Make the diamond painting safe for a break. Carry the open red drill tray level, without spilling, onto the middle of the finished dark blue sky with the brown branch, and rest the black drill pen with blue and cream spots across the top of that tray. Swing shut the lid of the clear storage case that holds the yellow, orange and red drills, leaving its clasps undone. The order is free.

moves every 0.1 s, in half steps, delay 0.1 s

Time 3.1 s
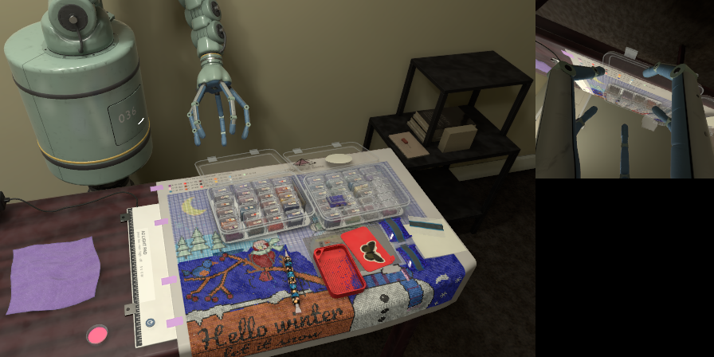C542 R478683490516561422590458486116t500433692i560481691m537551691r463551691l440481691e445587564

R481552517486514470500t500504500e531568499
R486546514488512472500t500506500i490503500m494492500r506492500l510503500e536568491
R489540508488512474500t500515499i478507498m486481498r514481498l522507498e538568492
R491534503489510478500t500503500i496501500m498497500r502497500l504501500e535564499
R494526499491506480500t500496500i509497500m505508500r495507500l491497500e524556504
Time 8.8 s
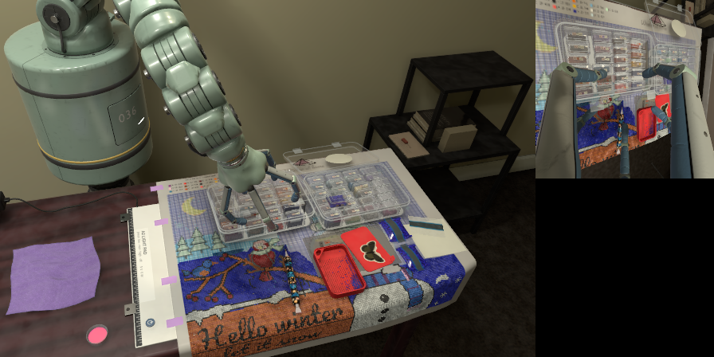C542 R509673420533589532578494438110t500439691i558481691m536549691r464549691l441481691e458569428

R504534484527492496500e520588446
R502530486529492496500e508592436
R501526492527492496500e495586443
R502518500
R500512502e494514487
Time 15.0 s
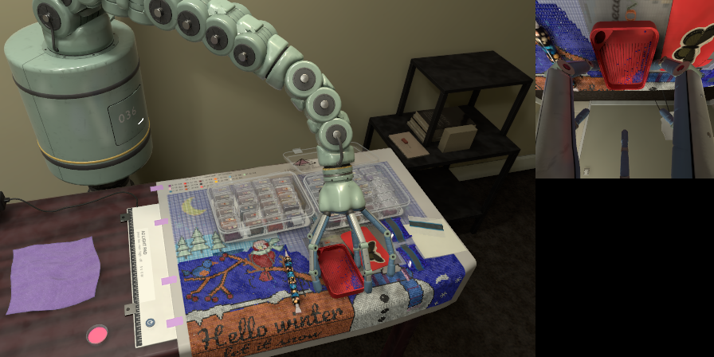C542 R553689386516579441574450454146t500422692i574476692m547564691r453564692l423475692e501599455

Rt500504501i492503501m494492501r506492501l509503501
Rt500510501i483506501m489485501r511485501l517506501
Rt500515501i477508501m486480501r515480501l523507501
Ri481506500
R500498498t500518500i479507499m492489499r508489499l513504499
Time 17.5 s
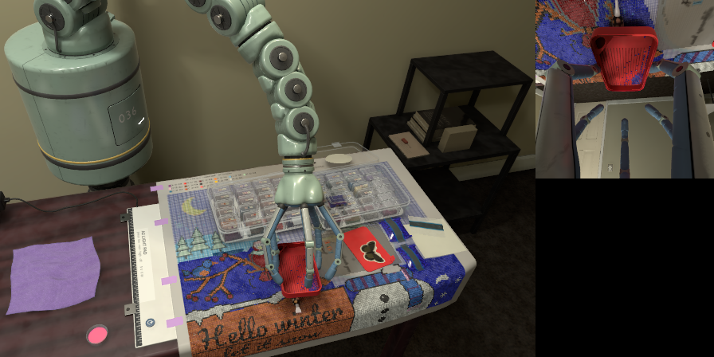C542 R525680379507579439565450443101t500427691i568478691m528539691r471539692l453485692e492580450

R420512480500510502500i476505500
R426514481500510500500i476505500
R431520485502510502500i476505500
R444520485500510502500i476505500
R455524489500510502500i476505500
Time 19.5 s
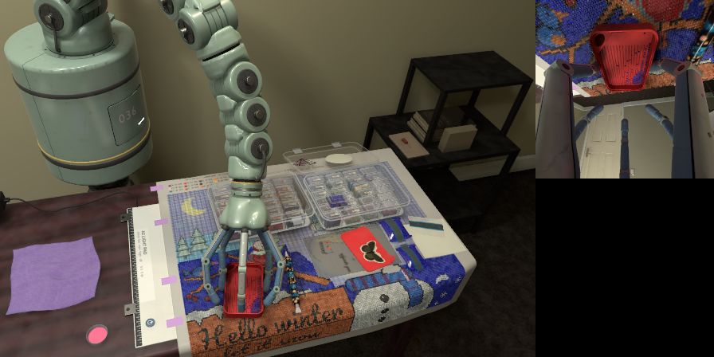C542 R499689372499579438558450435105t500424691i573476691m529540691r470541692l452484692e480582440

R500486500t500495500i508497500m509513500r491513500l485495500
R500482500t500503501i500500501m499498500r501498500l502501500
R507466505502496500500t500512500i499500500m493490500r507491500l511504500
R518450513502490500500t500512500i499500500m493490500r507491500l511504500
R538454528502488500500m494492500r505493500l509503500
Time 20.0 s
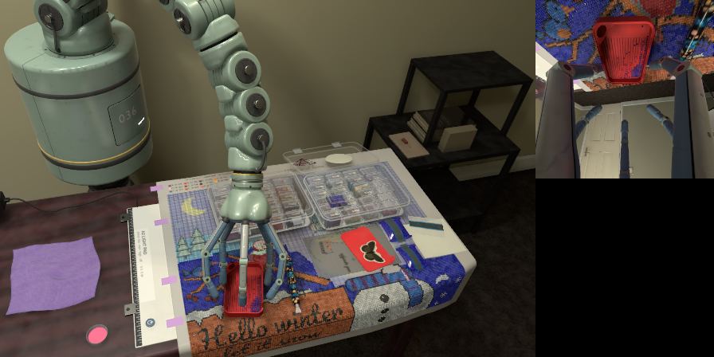C542 R500683373500579439559451436100t500430692i575476692m528539692r471540692l452485692e479577440

R554474545502488500500m494492500r506492500l510503500
R567498555502488500500m494491500r507490500l512504500
R568512557500488500500t500508500i492503501m497496499r503495499l505502499
R561522550500492500500t500505500i499500500m499499500l502500500
R554522543500494500500t500509500i495502500m499499500r501498500l502501500
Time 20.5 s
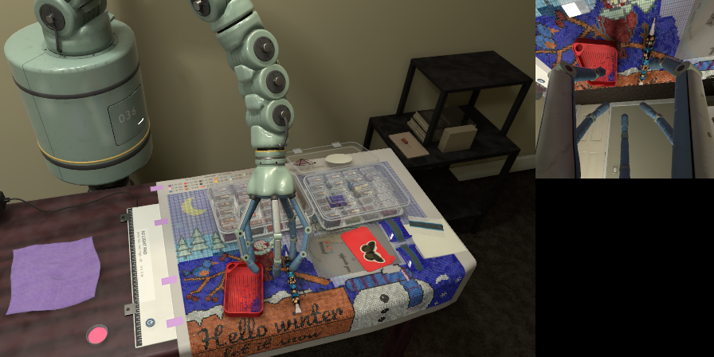C542 R515679386507580440566451443079t500437691i573476692m521530691r478530692l464488691e485572448

R542518533t500510500i493502499
R527514524500498498500t500512500i489503500
R514508512500498498500t500512500i489504500r501499500
Rt500512500i488504500
Rt500512500i489504500
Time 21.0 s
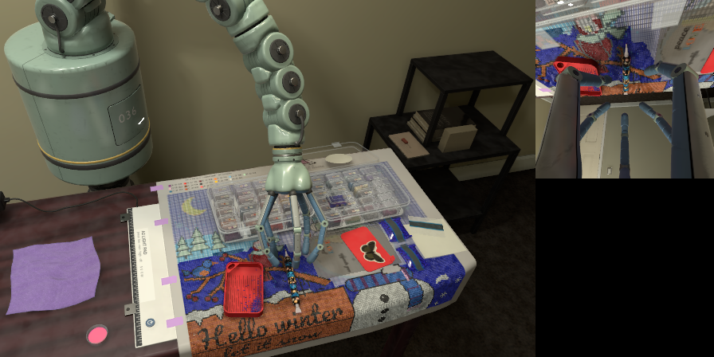C542 R523683392508580440567451444066t500453692i562480691m521528691r479529692l467489692e491577456

R500500500t500505500i489504500
Rt500505500i488504500
Rt500504500i489504500
Ri489504500
Rt500501500i489504500
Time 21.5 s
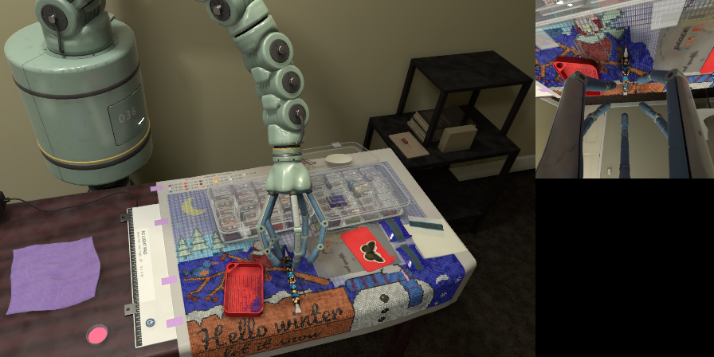C542 R523683392509580440567451444058t500465692i543486691m521528691r479529692l467489692e491577456

Rt500504499i495502499m496495499r504494498l506502498
Rt500499500i495502500m500499500r500500499l501500500
R500500498t500499500r499501500l499500500
R502510486
R506524473
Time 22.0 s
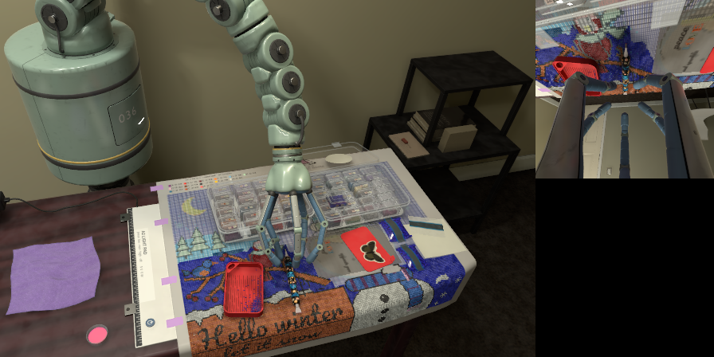C542 R523683392509580440567451444056t500465691i534489691m520527691r480528691l468490691e491577456

R507536467m501501500
R507540469500500500500
R506536477
R502530486t500501500i498501500m499499500r501499500l501500500
R500518498m499498500r501498500l502501500
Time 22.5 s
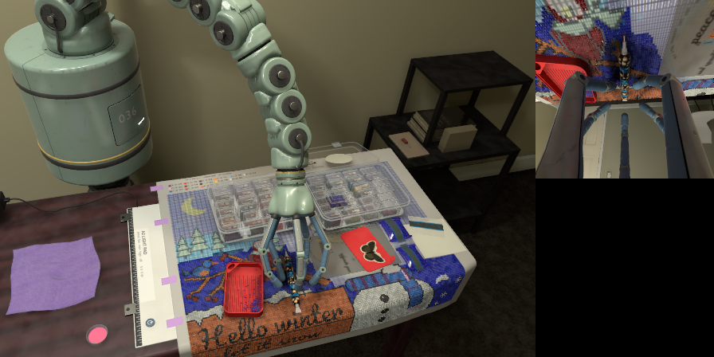C542 R525693385508580441567452444058t500465691i534489691m521528691r479528691l467489691e493588452

R500510502t500506499i492503498m495493498r505493498l508503498
R499506504500500500500t500503500i497501500m498498500r502498500l503501500
R499504506t500505500i496501500m498497500r502497500l504501500
R499504506t500503501i498501501m499498501r501498501l502501501
R499506506t500504501i496501501l503501501
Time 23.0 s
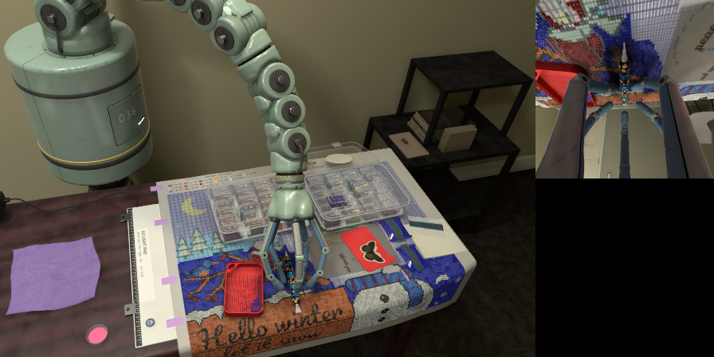C542 R525695386508580440567451444047t500471691i528491691m517524691r483524691l472491691e493590452

Rt500505500i496501500m498497500r502497500l504501500
R500502502t500501500i498501500m499499500r501499500l501500500
Rt500506498i492503497m495493498r505493498l508503497
Rt500510497i486504496m491488496r508488496l514504496
Rt500511496i485505495m490487495r509487495l515505495
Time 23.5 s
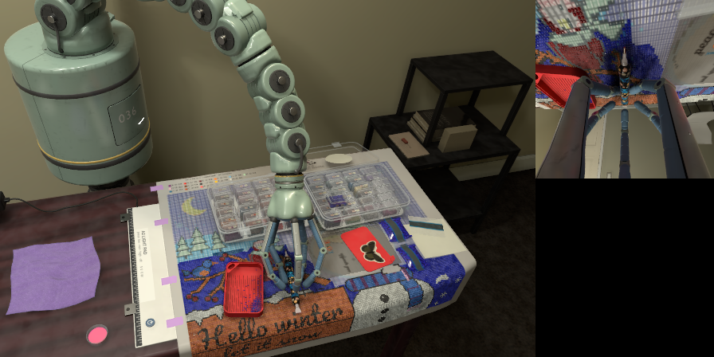C542 R525695386508580440567451444033t500477691i521493690m513518690r487518690l479493690e493591453

Rt500509497
Rt500511496i489504496m497495498r504495498l506502498
R500496500t500511497i490503497r502498500l503501500
R500492500
R500484500
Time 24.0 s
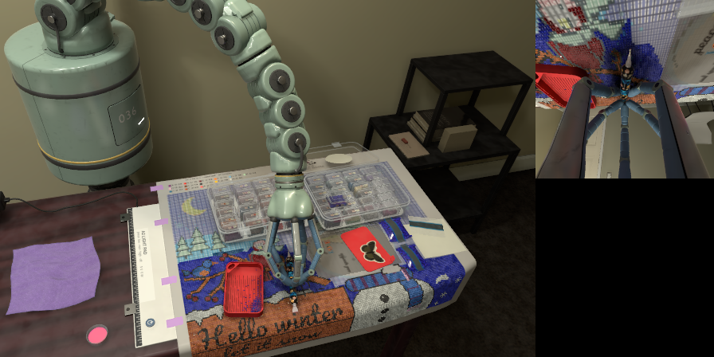C542 R525695386508580440567451444014t500479691i517494690m505507686r494508687l492497686e493590453

R500476500
R500478500
hold
hold
hold
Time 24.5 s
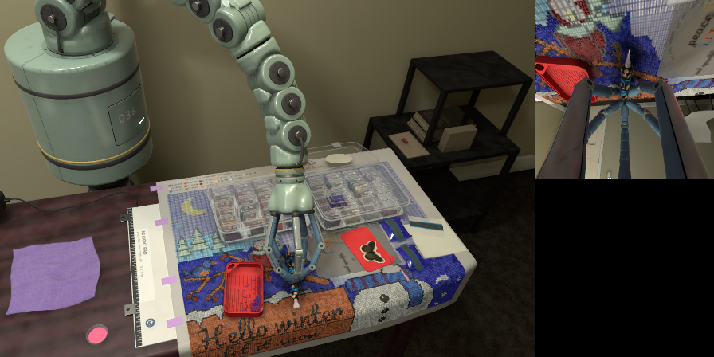C542 R525691386508580440567451444014t500479691i517494690m505507686r494508687l492497687e493587453

R498486500502496502500i489502496
R496476497505490505500i489502496
R493474495509482507500i490502496
R491480493513474510500i490502497
R489484492515468510500i490501497
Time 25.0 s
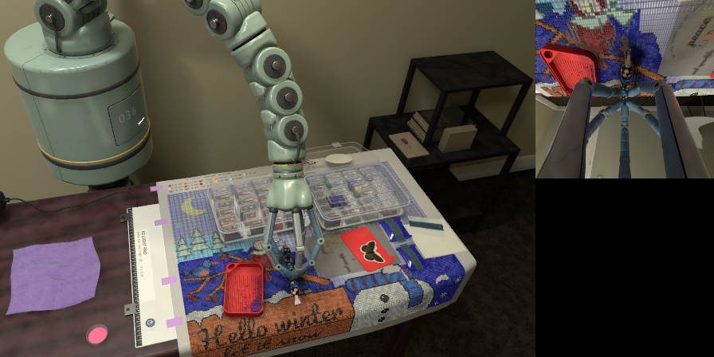C542 R524687386510583445574457449014t500479691i517494689m505507686r494508687l492497687e491581450

R487486492517468511500i490501497
R483490493517468509500i490501497
R481492493517466507500i490501497
R479492493516466504500i490501497
R479492493514466502500i490501497
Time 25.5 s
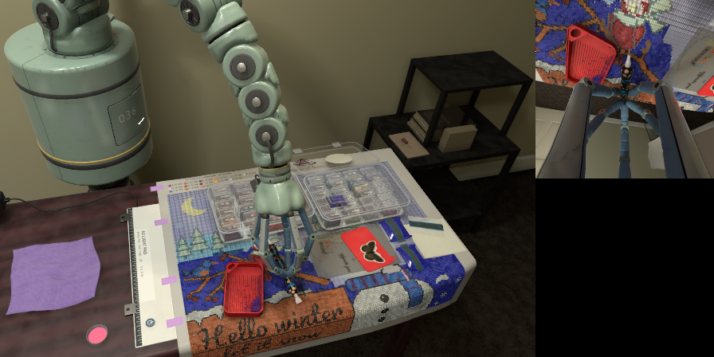C542 R520684385517591461589469468014t500479691i517494690m505507686r494508687l492497687e482573438

R477494492512464500500i490500497
R475498492512464498500i490500497
R473500494511464496500i490500497
R472502496507462493500i490500497
R470504495503462492500i490500497
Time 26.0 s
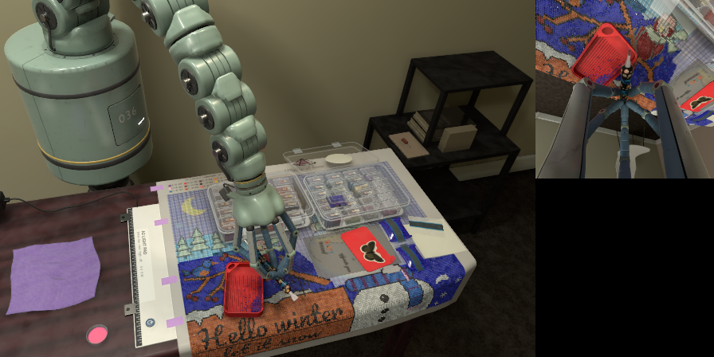C542 R514684384529593478595469494014t500479691i517494690m505507686r494508687l492497687e469570427

R470506495502464490500i490500497
R472508496500464488500i490500497
R472510498498464488500i490499497
R474512498496464487500i490499497
R476510496492466485500i490499497
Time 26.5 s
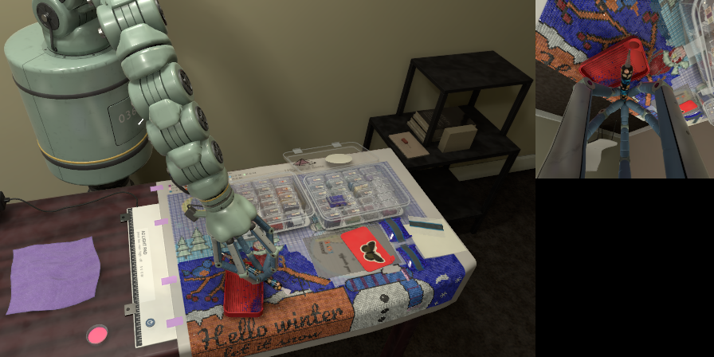C542 R508685384543590490589460523014t500479691i517494690m505507686r494508687l492497687e454574419

R478510497492468485500i490499497
R482512499490470486500i490499497e466526485
R486512500490472486500i490499497e471524479
R486512500492476489500i491499497e477522480
R488514502493480491500i491499498e484524487
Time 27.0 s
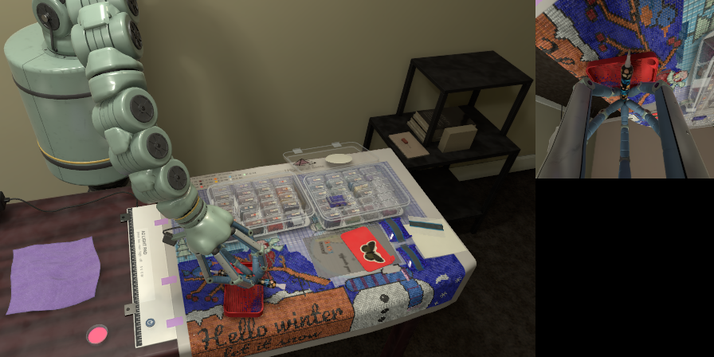C542 R504688384557582496573452549014t500479691i517494690m505507686r494508687l492497687e444582416

R490518500495484493500t499511496i491499498e489524492
R492518499497490495500i491499498e495522493
R494516497i490499497e497514493
R496510499498500500500i490499497
R500504500i490499497
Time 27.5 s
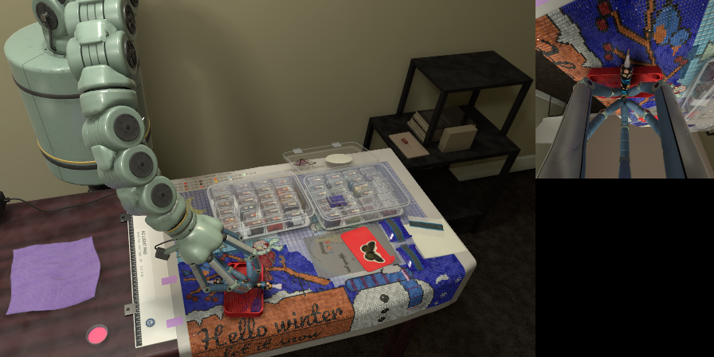C542 R502692384560580499566451557014t500479691i518494690m505507686r494508687l492497687e442587413

Ri490499497
Ri490499497
Rt500508497i492499498
Rt500503499i497500499m500499500r500499500l501500500
Rt500499500i501500500m500501500r500501500l499500500
Rt500499500i501500500m501501500r499501500l499500500
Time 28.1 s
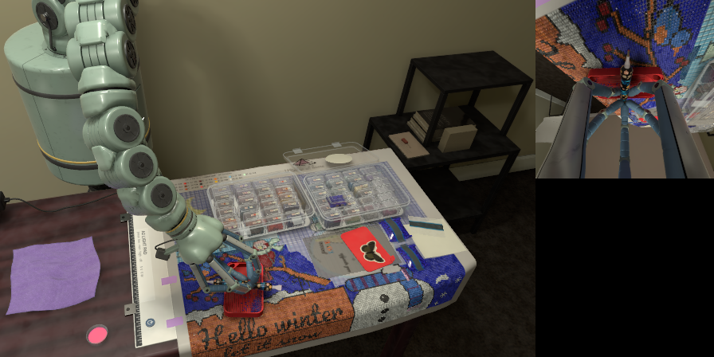C542 R502692384560580499566451557014t500478691i518494690m505507686r494508687l492497687e442587414

Rt500499500i502499500m501502500r499502500l498499500
Rt500498500i502499500m502502500r498502500l497499500
Rt500494500i506498500m505507501r495507501l491497501
Rt500488500i513496501m510514504r490514503l483494503
Rt500489500m510514504r490514503l483495503
Rt500496500i506498501m508511503r493510503l487496503
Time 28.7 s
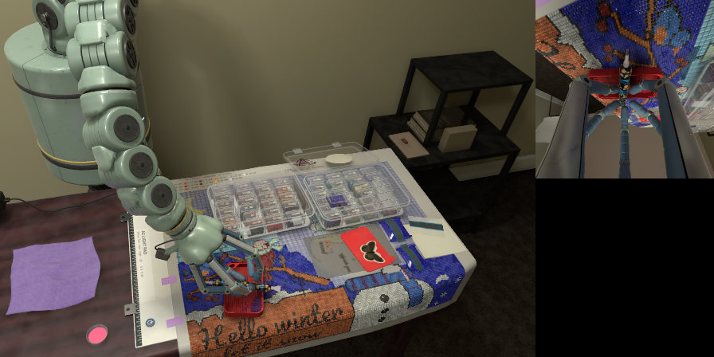C542 R502692384560580499566451557032t500471691i525492691m511515688r489516688l482494688e442587414

R500498500r496505501
R500494500m502503501r498502501l497499501
R500486500t500499500i502499500m503504501r498503500l496499500
R496472499m502503501l497499500
R492456501t500497500i503499500m502503500r498503500l497499500
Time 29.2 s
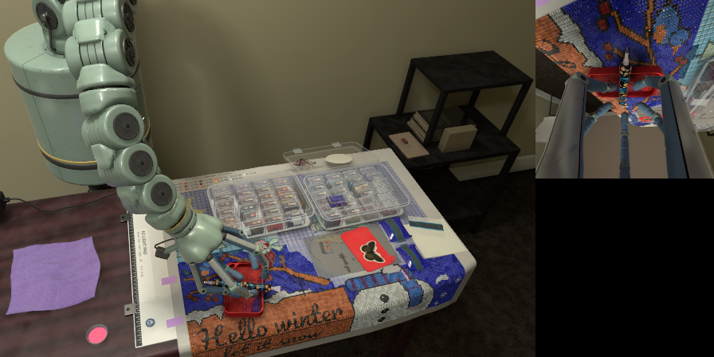C542 R502691384560580499566451557054t500466691i532490692m519526691r481526691l469490691e441586413

R478440501t500496500i504499500m502503500r497504500l496499500
R465432503t500497500i502499500r498503500
R456436497t500496500i504499500m503503500r497504500l496499500
R455450501l497499500
R464468501i503499500m502502500
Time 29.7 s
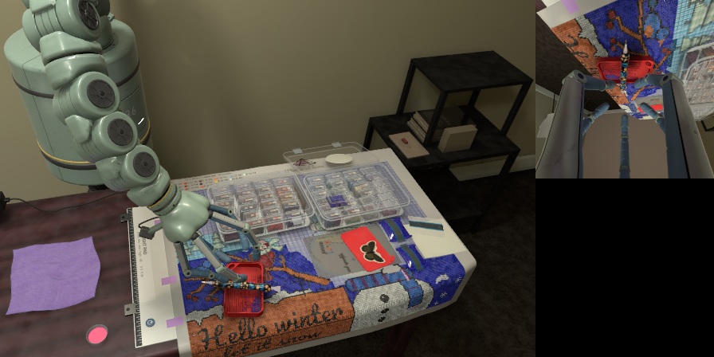C542 R495676384560580498566452558065t500461691i536488692m522531691r477531691l463488691e428572412

R476478500t500499500
R488490498
hold
hold
R500500500
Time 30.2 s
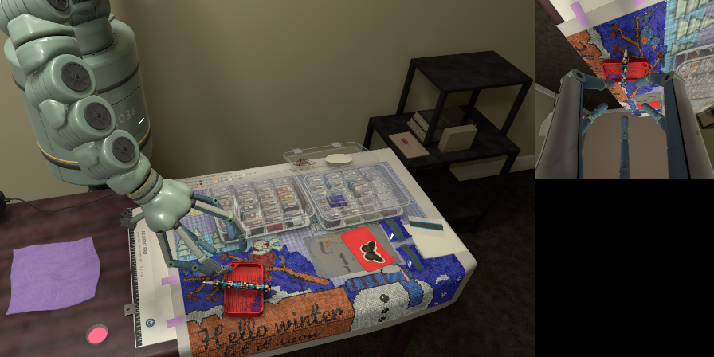C542 R489671384560580498566451557069t500459691i539487692m524533691r476533691l461487691e421567411

hold
hold
hold
hold
hold
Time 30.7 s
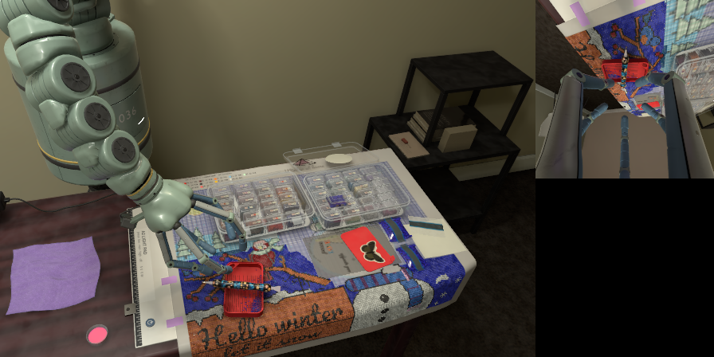C542 R489671384560580499566451557069t500459691i539487692m524533691r476533691l461487691e421567411

hold
hold
hold
hold
hold
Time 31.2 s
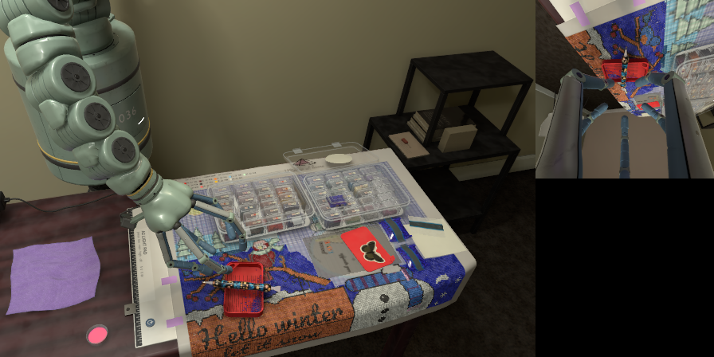C542 R489671384560580499566451557069t500459691i539487692m524533691r476533691l461487691e421567411

done
